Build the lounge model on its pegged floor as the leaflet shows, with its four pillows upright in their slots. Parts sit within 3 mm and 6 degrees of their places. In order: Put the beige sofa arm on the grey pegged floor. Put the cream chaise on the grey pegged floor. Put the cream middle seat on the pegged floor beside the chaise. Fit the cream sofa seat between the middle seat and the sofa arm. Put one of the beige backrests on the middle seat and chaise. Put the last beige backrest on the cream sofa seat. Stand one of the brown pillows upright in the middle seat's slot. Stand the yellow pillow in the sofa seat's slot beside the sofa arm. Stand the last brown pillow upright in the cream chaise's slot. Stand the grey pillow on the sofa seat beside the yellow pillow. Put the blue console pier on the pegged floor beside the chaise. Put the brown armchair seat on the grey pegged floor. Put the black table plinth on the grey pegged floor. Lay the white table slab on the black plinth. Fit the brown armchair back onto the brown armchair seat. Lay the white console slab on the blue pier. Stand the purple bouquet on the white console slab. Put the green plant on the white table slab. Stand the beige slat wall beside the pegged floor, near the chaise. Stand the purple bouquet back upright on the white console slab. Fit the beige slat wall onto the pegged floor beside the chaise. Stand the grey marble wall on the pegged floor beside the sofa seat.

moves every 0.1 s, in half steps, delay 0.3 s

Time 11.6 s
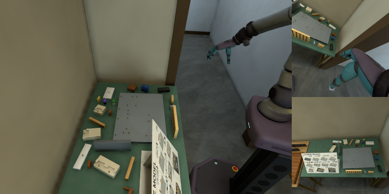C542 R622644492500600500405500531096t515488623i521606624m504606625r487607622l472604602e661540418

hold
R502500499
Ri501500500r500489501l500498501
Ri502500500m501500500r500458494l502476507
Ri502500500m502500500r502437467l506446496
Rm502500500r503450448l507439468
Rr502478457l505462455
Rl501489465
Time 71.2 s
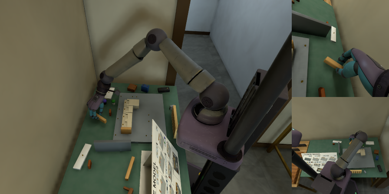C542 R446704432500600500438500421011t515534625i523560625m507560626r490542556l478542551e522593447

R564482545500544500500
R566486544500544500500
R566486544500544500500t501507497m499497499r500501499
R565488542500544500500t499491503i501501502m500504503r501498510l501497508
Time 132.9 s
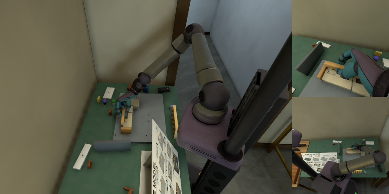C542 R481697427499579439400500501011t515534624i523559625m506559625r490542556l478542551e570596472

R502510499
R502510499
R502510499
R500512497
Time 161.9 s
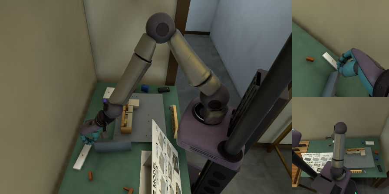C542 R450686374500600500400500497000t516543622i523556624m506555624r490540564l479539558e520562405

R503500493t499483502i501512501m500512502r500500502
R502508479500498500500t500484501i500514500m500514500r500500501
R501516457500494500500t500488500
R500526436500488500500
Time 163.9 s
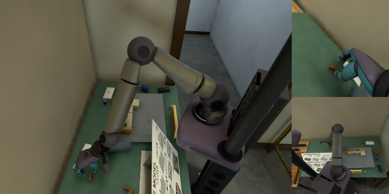C542 R449704347500600500403500477032t515524624i523570625m506570625r490540566l478539560e505580397

R503528500t500500501i500498500m500499500r500500501l500500501
Rt500504500i500498500m500498500r500501500l500501500
Rt501510498i499494499m500495499r500500498l500501498
Rt500501500i500499500m500500501r500499500l501500500
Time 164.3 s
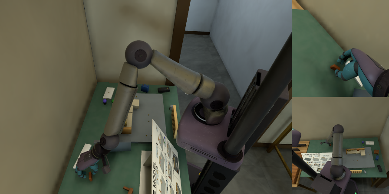C542 R449709347500600500403500477025t515528624i523568625m506568625r490540565l479539559e502585398

Rt500504499i500498500m500498500r500500499l500499500
Rt499499502i501498501m500497501r500500501l500499501
Rl500500501
Rt500501501i500496500m500496500r500500501
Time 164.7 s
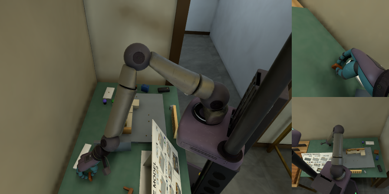C542 R449711347500600500403500477013t516535623i523563625m506564624r490540565l479540558e501586398

Rt500503500i500495500m500495500
Rt500505498i500498499m500498499
Rt501513496i499495498m500496498r500500498l500500498
Rt502520492i498492496m499493496r500500497
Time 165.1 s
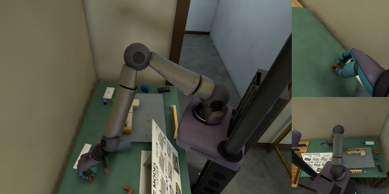C542 R449711347500600500403500477012t515534625i524561625m506561625r490540566l479539560e501586398

Rt502519493i498491497m499491496r500500497l501500497
Ri498490497r500500497
Rt502518493r500500497l501501497
Rr500500497
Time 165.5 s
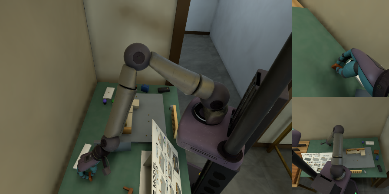C542 R449711347500600500403500477007t515537624i523559625m506560625r490540564l479539558e501586398

Rr500500497l500500498
Rr500501497l500500498
R503492500
R503474500t502518493r500501498l500501498
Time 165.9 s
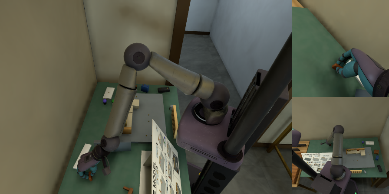C542 R449711347500600500403500477007t515537624i523559625m506559625r490540561l479540555e501586398

R502450503
R504426509500502500500
R509410523t502517493r499501499l500501499
R518402542500504500500e563412506
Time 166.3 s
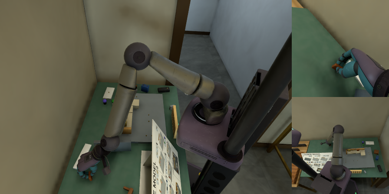C542 R449710347500600500403500477007t515537624i523559625m506559625r490541558l479540553e502585398

R522406565500506500500e570414521
R530420587500506500500e570426536
R535440600500506500500
R540458610500506500500
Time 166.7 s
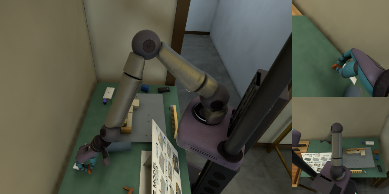C542 R450696350500600500402500478007t515537624i523559625m506559625r490542556l478542551e510571397

R540472617500506500500
R541484618500506500500
R542492620500506500500
R542496620500506500500
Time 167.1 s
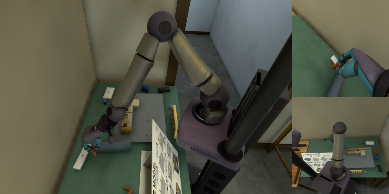C542 R455684367499600500402499482007t515537624i523559625m506559625r490542556l478542551e523560405

R542498620500506500500
R541500618499506498500
R541500618499506498500
R542500620500506500500
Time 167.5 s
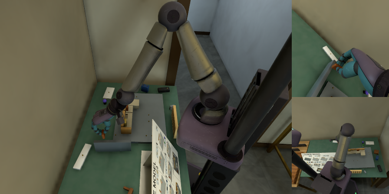C542 R462682388499600500401499486007t515537624i523559625m506559625r490542556l478542551e532557420

R542500620500506500500
R542500620500506500500
R539500620500506500500
R539500620500508500500
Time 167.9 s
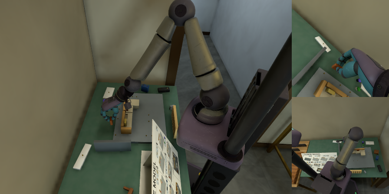C542 R469682409500600500401500490007t515537624i523559625m506559625r490542556l478542551e543558433

R541504618500508500500
R541508618
R540516617500506500500
R540528614500506500500
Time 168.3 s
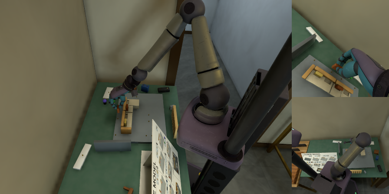C542 R476682431500600500400500494007t515537624i523559625m506559625r490542556l478542551e555560444

R538540604502506499500
R530554582503506500500
R519558558
R512552531500504500500
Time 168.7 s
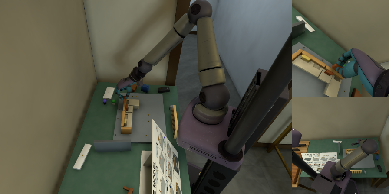C542 R482685451500600499400500497007t515537624i523559625m506559625r490542556l478542551e566565453

R505538514
R504520502
R502508499
hold
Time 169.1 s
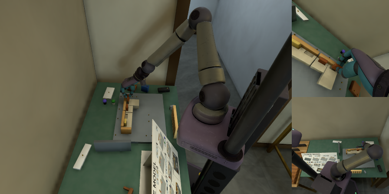C542 R486694464500600500400500500007t515537624i523559625m506559625r490542556l478542551e569574461

hold
hold
hold
hold
